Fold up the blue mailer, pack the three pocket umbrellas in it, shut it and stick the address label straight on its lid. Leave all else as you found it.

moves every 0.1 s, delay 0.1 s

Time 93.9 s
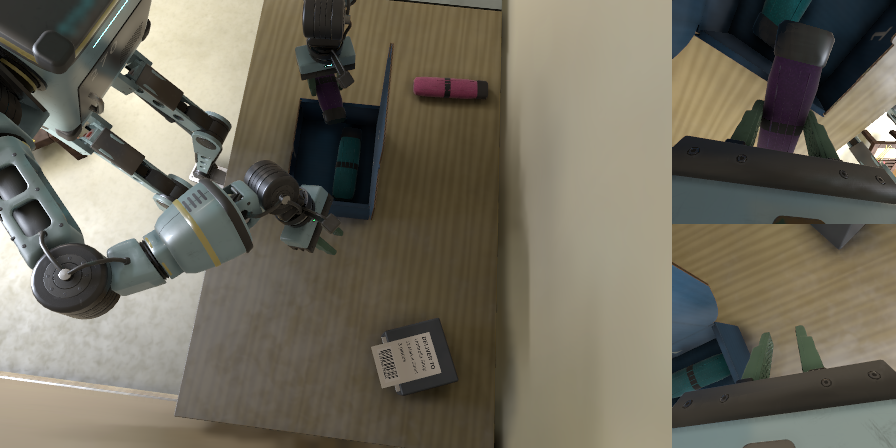C571 R498722316547586483467499406030e406665285 L492722398499600501401500483049e493669470

L493500446499519500500
L493507451500517500500e495499452
L494519461500512499500
L497532473499507499500
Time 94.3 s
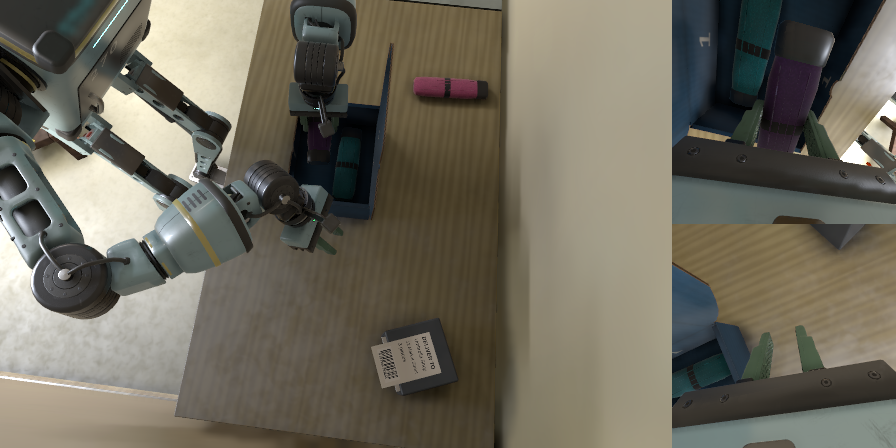C571 R497722316547586483467500406030e406665285 L489724376499600501400499509049e491670449

L499546487499503500500
L500546497
L500533501
L500517501500500500512
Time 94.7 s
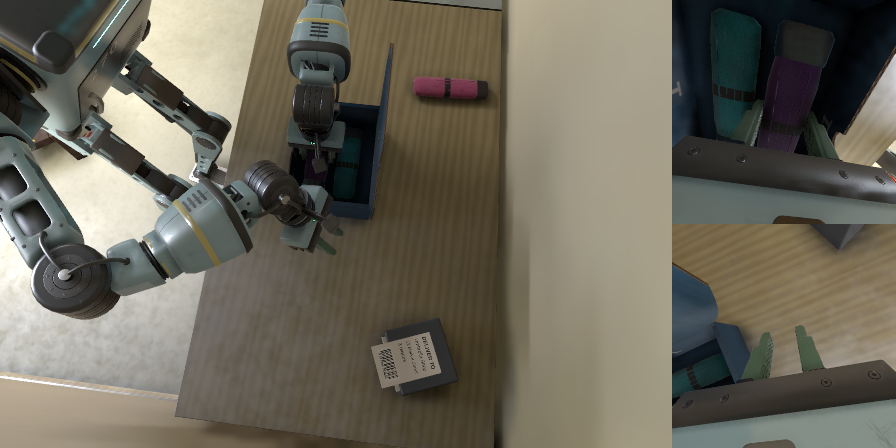C571 R498722316547586483467500406030e406665285 L489742370500600501401499513049e488679445

L500508500500500500500
L500503500
hold
hold
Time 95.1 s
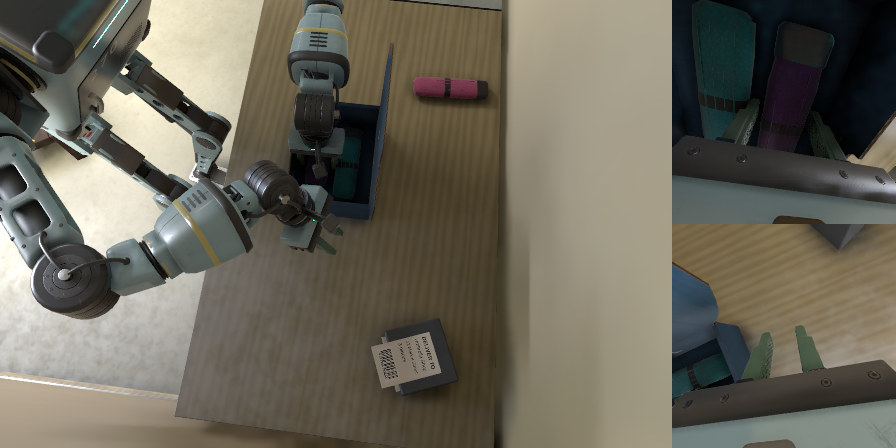C571 R497722316547586483467500406030e406665285 L488745370500600501401500513061e488680445

hold
L500501500
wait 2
L500478500
L501455501500499500500e507475503
L502448505499493499500
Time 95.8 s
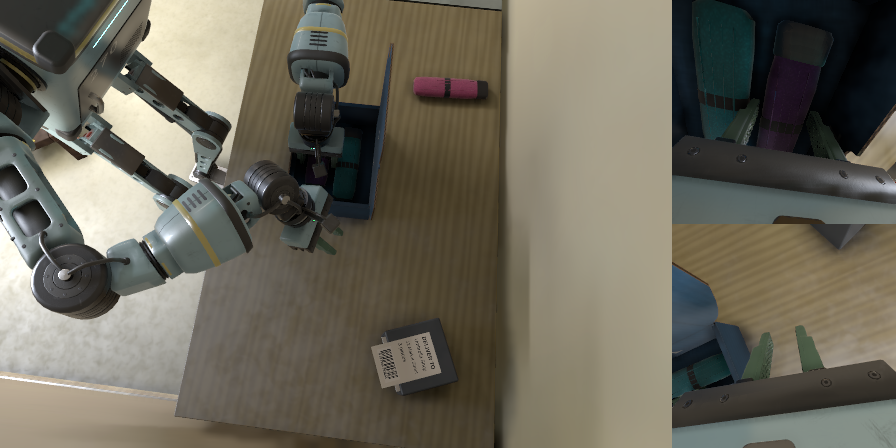C571 R498722316547586483467500406030e406665285 L488739370500600501401500513061e489675446

L502457512498487498500
L503472527498484498500
L506485540498483498500
L507495550498483499500e505497552
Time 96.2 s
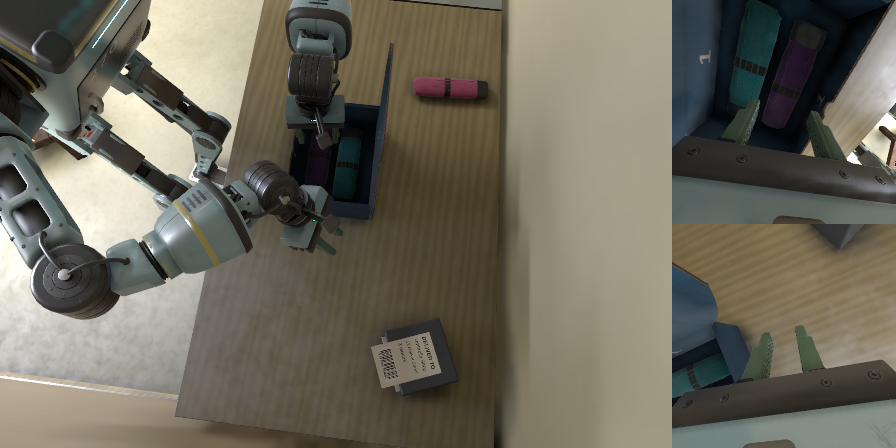C571 R497722316547586483467500406030e406665285 L490723379503600498400503494061e493669458

L507498553497483499517
L507499554497482498500
L507500554498482498500
L507500555498483498500
